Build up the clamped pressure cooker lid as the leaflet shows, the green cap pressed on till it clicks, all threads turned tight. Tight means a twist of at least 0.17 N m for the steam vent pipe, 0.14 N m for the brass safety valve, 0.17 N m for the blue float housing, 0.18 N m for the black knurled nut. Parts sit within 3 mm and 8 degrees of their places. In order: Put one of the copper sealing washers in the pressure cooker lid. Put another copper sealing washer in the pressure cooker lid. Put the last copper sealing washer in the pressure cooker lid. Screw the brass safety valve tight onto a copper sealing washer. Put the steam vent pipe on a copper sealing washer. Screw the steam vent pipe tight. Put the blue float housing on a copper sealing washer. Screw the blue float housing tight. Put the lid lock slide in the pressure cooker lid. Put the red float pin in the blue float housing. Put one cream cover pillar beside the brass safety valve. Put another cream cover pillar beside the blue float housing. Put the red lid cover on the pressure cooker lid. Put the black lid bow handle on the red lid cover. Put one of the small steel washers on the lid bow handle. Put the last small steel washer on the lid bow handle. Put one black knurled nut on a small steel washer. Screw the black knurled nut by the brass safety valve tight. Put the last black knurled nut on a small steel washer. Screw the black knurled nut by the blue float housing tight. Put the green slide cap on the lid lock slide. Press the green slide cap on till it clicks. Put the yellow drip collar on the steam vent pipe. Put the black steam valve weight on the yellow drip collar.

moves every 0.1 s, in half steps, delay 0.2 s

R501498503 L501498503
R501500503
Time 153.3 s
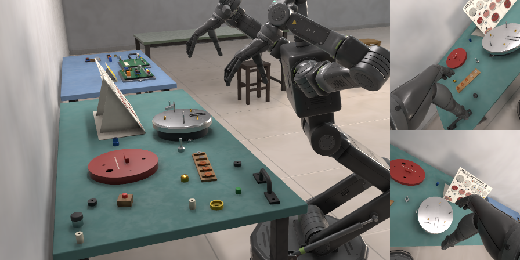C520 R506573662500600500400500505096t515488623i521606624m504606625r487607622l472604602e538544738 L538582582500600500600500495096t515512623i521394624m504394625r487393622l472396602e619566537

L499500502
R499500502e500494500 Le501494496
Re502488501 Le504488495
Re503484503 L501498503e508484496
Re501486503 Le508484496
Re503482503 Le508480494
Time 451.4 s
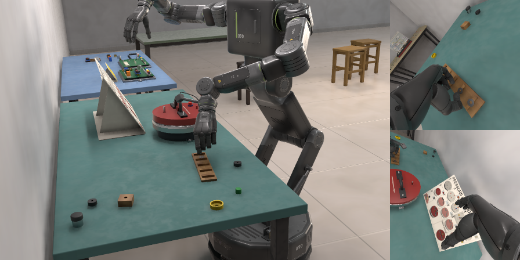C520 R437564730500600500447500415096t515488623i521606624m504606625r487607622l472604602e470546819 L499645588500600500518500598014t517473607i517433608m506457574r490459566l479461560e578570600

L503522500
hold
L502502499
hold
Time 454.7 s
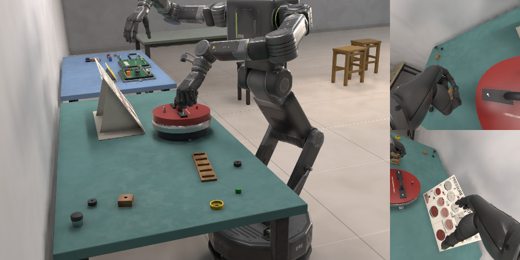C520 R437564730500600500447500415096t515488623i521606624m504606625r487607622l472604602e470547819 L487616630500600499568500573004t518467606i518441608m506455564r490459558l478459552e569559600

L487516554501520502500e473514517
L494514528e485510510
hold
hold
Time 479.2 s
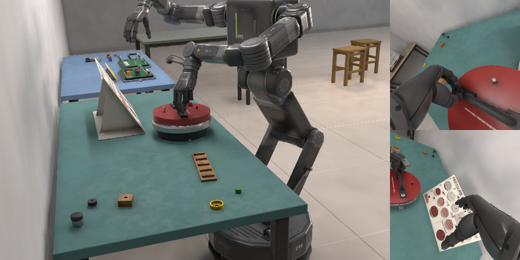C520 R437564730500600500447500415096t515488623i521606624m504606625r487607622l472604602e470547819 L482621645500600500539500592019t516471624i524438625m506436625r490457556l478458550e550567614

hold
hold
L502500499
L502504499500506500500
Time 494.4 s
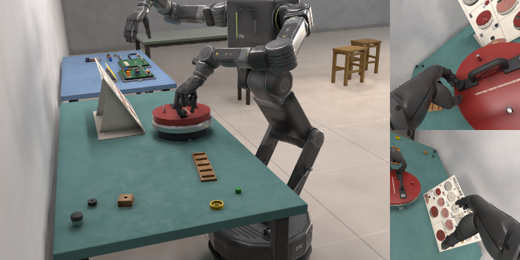C520 R437564729500600500447500415096t515488623i521606624m504606625r487607622l472604602e470547819 L486623644500600499590500543032t514475625i522425626m507431625r490460566l479461560e569567602

Li500508498m500503499
Li500508498m500504499
L502498506t500503500i499506498m500502499
L492496496
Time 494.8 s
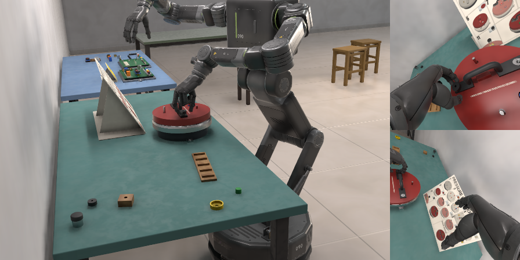C520 R436564730500600500447500415096t515488623i521606624m504606625r487607622l472604602e470546819 L485623646500600499590500543033t515475624i525427626m506428626r490460566l479461560e567567603

L484496490501494502500i499507499m501502499
L487496490501474502500i499505499m501502499
L498498494500452500500i500499500m500499500e465510521
L502498499500442500500i500496501
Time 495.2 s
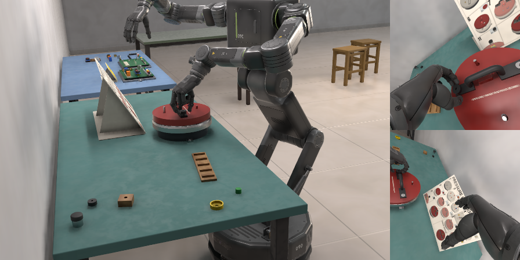C520 R437564730500600500446500416096t515488623i521606624m504606625r487607622l472604602e470546819 L483623645500600500589500546032t515478624i524433625m506430625r490460566l479461560e566567604

L502498499500446500500t500496500i500501501m500503501
L502502499500468500500t500495500
L502504499t500494500i500505500m500505500
L503504497t500495500i500505500m500506500
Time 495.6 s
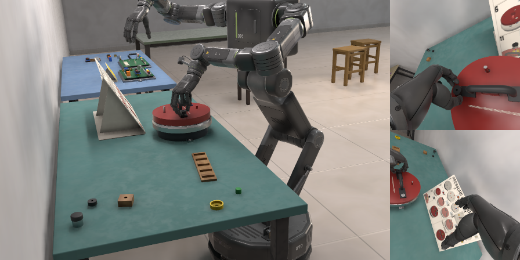C520 R437564730500600500447500416096t515488623i521606624m504606625r487607622l472604602e470547819 L482623644500600501567500574030t515476624i524432625m506431626r490460566l479461560e559570608

Lt501500500i500505500m500506500
Lt500501500i500505500m500506500
L502498499500510500500t500490498i499504499m500504498
L503498500500542500500t502475492i498509496m499509495r500499498l500499498e525484480
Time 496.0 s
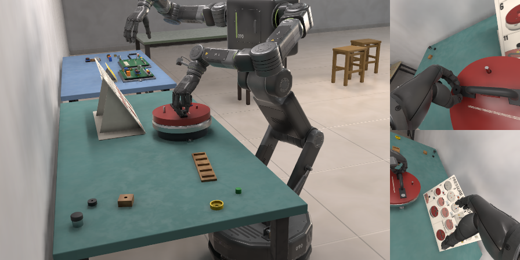C520 R437564730500600500447500415096t515488623i521606624m504606625r487607622l472604602e470547819 L483624644500600500566500575022t515473625i524437626m506437626r490460566l479461560e558571609

L503498500500572500500t503463485i498515494m499514492r500500497l501500497
L503498497500588500500t503463483i498516493m499516492r500500497l501500497e558468460
L502496499501590502500t500465484i497517493r500500497l501499497
L502496499501592502500i497518493r500500497l501500498
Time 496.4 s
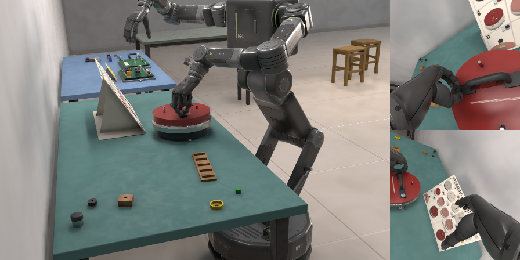C520 R437564730500600500447500415096t515488623i521606624m504606625r487607622l472604602e470547819 L483624644501600500586499550017t519470624i524438625m506439624r490460563l479461557e563569606

L500498500501590502500t496467485r500500497l500500498e529460479
L502498499500586500500t494467485r500500497l500500498
L503496500501578502500e501452492
L502496499501552502500t492467485m500513494r500499498l500499498
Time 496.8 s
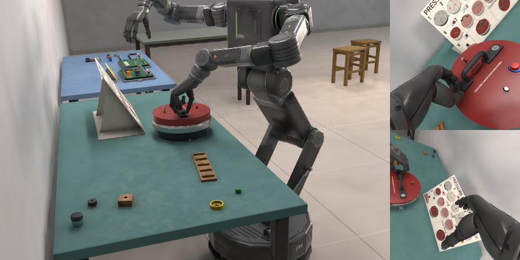C520 R437564730500600500447500415096t515488623i521606624m504606625r487607622l472604602e470547819 L483624644501600500600499491015t523469624i524437625m505440624r490460560l479461554e572562600

L502496499501524502500
Lt490467485r500499498
hold
Lt488467485r499499499l500499499
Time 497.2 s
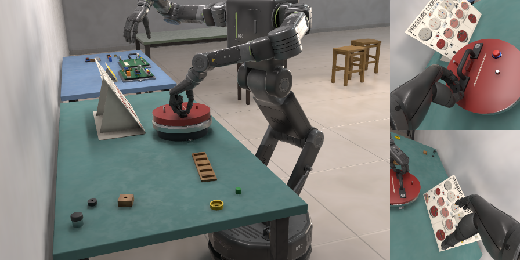C520 R437564730500600500447500416096t515488623i521606624m504606625r487607622l472604602e470546819 L482624644500600500593500462015t523469624i524437625m504441624r490459557l479459552e571556599

hold
Lt489471488i497517494m501511495
L503494500t495488496i499507498m501505498
Lt500501500i501500500m499500500r501500500l500501501
L503494500t500501500i501499500m499499500
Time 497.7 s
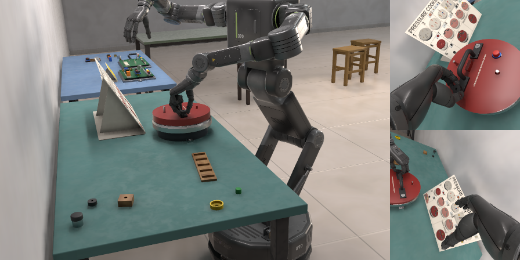C520 R437564730500600500447500415096t515488623i521606624m504606625r487607622l472604602e470547819 L483624644500600500593500462015t523469624i524437625m505441624r490458556l478458551e572556599

Lt499501500i500499500m500498500
L504498502500478500500t499501500i500498500m500498500e504522502
L504500502500448500500t498504500i500496500m500495500r500501501e509560508
L503500500500422500500t495507500i500494500m501492500r500502503l500500503e508588516
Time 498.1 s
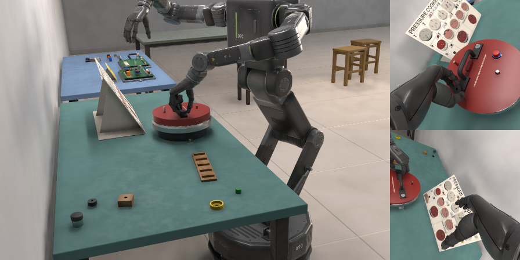C520 R437564730500600500447500415096t515488623i521606624m504606625r487607622l472604602e470547819 L482623644500600500592500462020t524472624i524434626m504439625r491458556l478459552e572556599

L500498497500408500500t494505500i499496500m502492500r499501506l501501503
L502498499498400501500t494503500r499500504
L500498500498396501500r500500503l501502503
L500498500498408501500t497495500i500505499m501504500r500500505l500501505
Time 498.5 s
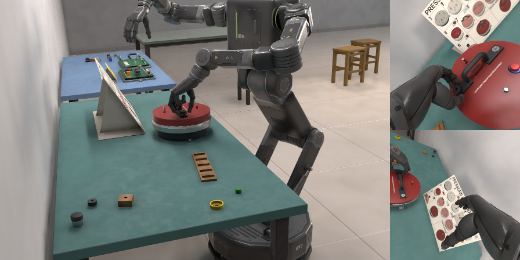C520 R437564730500600500447500415096t515488623i521606624m504606625r487607622l472604602e470547819 L483623644501600501600499507033t519477624i524429626m505431625r490460560l478460554e572569601

L501500502498444501500i500506499l500500504
L504502499499478498500i500505500m500504500
L503502497499496498500t500501500i500504500m500505500
Li500504500
